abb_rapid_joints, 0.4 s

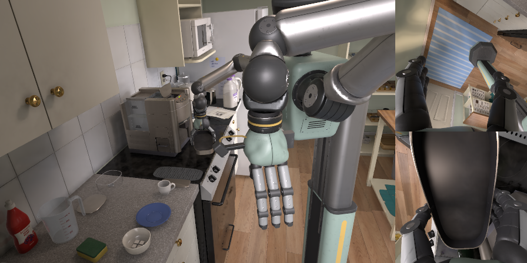R joints 82 83 -103 108 -71 -8 115, 388 -501 105, 0 0 -100, 100 -4 0, 109, tips 0 -65 145, 23 62 147, 0 62 147, -23 62 147. L joints 18 134 -12 122 -73 41 -154, 326 463 444, 0 0 -100, 0 -100 0, 126, tips 0 76 145, 23 -74 147, 0 -74 147, -23 -74 147. Torso joints 928. Base. Camera 462 898 790, -3 -91 -41, -99 7 -9
T_ROB_R: MoveAbsJ [82.5,83.5,-103.1,107.7,-70.7,-7.9,115.5], vmax, fine, tool0;
T_ROB_R: g_MoveTo 109.2;
T_ROB_R: Set_thumb [0.0,-65.4,145.3];
T_ROB_R: Set_index [23.0,61.6,147.0];
T_ROB_R: Set_middle [0.0,61.5,146.6];
T_ROB_R: Set_ring [-23.0,61.6,147.0];
T_ROB_L: MoveAbsJ [17.7,134.4,-12.0,121.7,-73.0,41.1,-153.9], vmax, fine, tool0;
T_ROB_L: g_MoveTo 126.1;
T_ROB_L: Set_thumb [0.0,75.7,144.9];
T_ROB_L: Set_index [23.0,-74.1,146.5];
T_ROB_L: Set_middle [0.0,-74.1,146.5];
T_ROB_L: Set_ring [-23.0,-74.1,146.5];
Set_torso [928.2];
Set_base [0.0,0.0,0.0];

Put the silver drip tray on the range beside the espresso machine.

T_ROB_R: MoveAbsJ [80.0,85.0,-102.5,100.1,-67.9,-5.9,125.3], vmax, fine, tool0;
T_ROB_R: g_MoveTo 94.4;
T_ROB_R: Set_thumb [0.0,-44.4,148.1];
T_ROB_R: Set_index [23.0,49.6,148.7];
T_ROB_R: Set_middle [0.0,48.4,148.8];
T_ROB_R: Set_ring [-23.0,49.0,148.8];
T_ROB_L: MoveAbsJ [17.7,134.3,-12.1,121.6,-73.0,41.1,-154.0], vmax, fine, tool0;
Set_base [-0.2,0.0,0.0];
